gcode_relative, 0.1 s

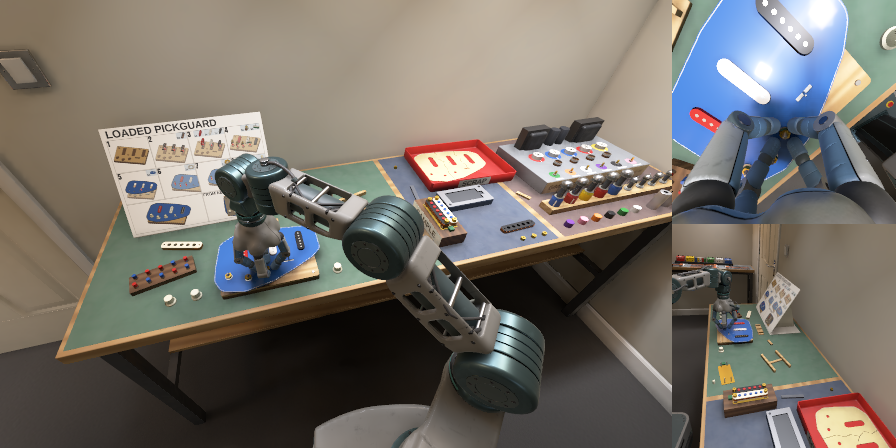R 477 312 44, 0 0 -100, -99 -13 1, 20, tips 0 -20 157, 20 0 158, 0 19 157, -20 0 157. Base. Head -3 44. Camera 22 159 618, 72 -3 -69, -5 -100 0

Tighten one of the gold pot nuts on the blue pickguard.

G91 G1 X0.0 Y0.1 Z-2.0 A0.3 B0.0 C11.3 S20.3
